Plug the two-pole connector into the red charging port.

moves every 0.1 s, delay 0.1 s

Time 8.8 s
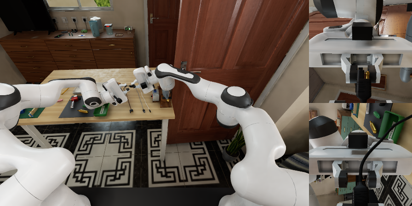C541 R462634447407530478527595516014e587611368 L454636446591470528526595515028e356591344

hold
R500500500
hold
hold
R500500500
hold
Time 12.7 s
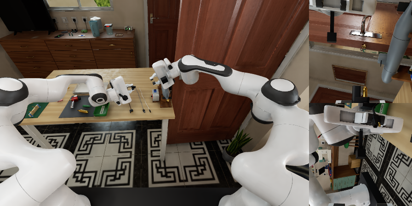C541 R495620438411540479537591518030e623594359 L463639450592483534519598498016e363586348

R534485482501499495500 L514516511476496507500
R523490487 L513516511476497508500
R510495494500499499500 L513515510476497508500
R501499499 L513515511476496507500
L513515511476496507500
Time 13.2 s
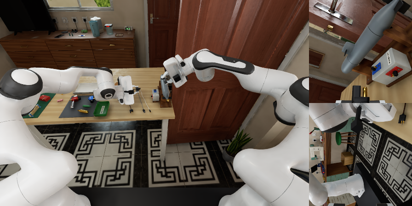C541 R512612429414548480544587520030e635586349 L471648457590516540507586450016e377578353

L513515510476497508500
R500500500 L513516510476497508500
L513518510477496508500
L513519510477496508500
L513521510477496507500
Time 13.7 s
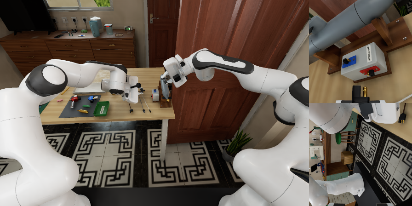C541 R512612429415548479544587520030e635586350 L478657462584544531502554416016e398574358

L513524509476497507500
L512526508477497507500
L511526508479497507500
L509523507483498505500
L506517504488498504500
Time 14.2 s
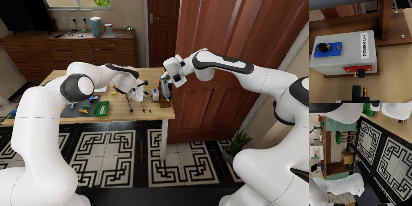C541 R512612429415548479544587520030e635586350 L485670467576565511504512401016e416582362

L503510502493499502500
hold
hold
hold
hold
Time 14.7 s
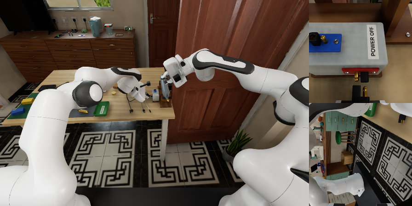C541 R512612429415548479544587520030e635586350 L487675469573568504505500400016e420589364

hold
hold
hold
hold
hold
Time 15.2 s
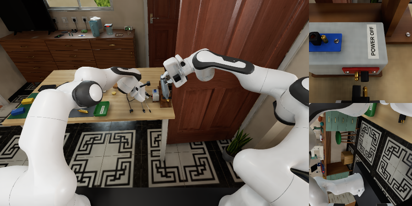C541 R512612429415548479544587520030e635586350 L487674469573568504505500400016e420589364

hold
hold
hold
hold
hold
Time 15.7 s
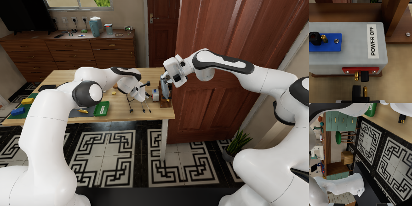C541 R512612429415548479544587520030e635586350 L487675469573568504505500400016e420589364

hold
hold
hold
L502500501500498500500
L504501501500497500500
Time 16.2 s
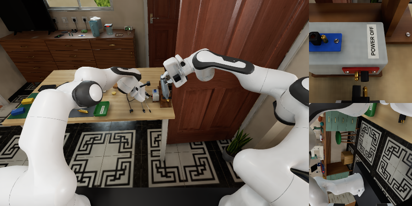C541 R512612429415548479544587520030e635586350 L487675469573568504505500400016e420589364

L506501500
L505500500
L506500500
L507500500
L507500500
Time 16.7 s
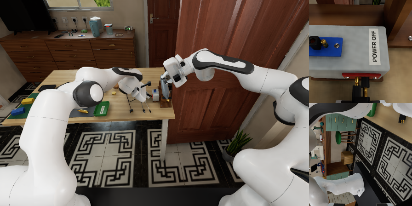C541 R512612429415548479544587520030e635586350 L488675469573568505508500400016e421589364

hold
hold
hold
L509500499
L512500498500501499500
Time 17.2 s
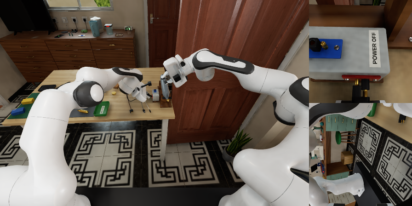C541 R512612429415548479544587520030e635586350 L489675469573568506508500400016e421589364

L514500497
L516500497
L517500497
L518500497
L518500497
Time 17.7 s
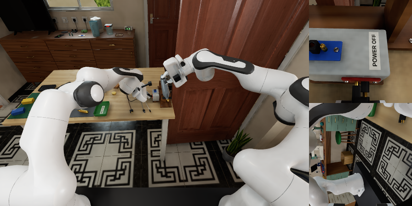C541 R512612429415548479544587520030e635586350 L489675469573568506508500400016e421589364

L519500497
L518500497
hold
L517500497
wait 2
L513500497
L509500498500501499500
L504500499
L500500500500500500500
